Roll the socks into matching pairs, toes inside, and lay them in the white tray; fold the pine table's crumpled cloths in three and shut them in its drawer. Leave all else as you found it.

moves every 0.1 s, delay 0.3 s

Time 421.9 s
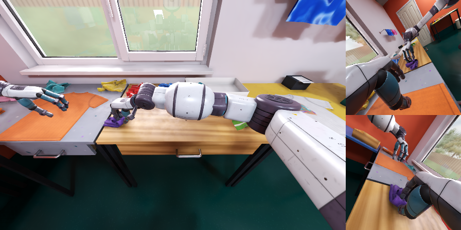C542 R428608364471595513414468539018t522539654i530576655m506577655e579565322 L353592364533594508409534476060t521482653i529402655m505402655e330550249 E500542

R499501500t500506500i500493500m500494500
Rt500507499i500492499m500494499
Rt500508499i500491499m500493499
Rt500503499i500495499m500493499
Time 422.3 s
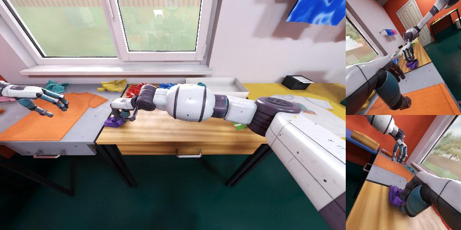C542 R428608364469594514414466539009t522543654i530572656m506573655e580566322 L353592364533594508409534476060t521482653i529402655m505402655e330550249 E500542

Rt500505499i499494498m500498499
R500502500500500500500t500511497i499491497m500496498
Rt501516495i499488496m500495497
Rt501518495i500487496m500493497
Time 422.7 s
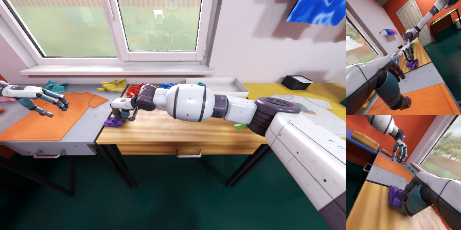C542 R428608364469594514414466539005t521543655i530568656m506569656e580566322 L353592364533594508409534476060t521482653i529402655m505402655e330550249 E500542

hold
hold
R501500501499500497500
R502497501497499494500t502517495
